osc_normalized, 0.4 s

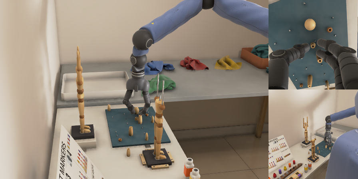R 790 -243 47, 1 0 -100, -99 -10 -1, 17, tips 0 -20 176, 15 19 178, -15 19 178. Camera 471 1027 709, 24 -89 -39, -97 -26 2

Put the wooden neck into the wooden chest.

[0.007, -0.007, -0.143, 0.003, -0.010, -0.007, 0.77, 0.000, 0.000, 0.000, 0.000, 0.000, 0.000, 0.000, 0.000, 0.000]
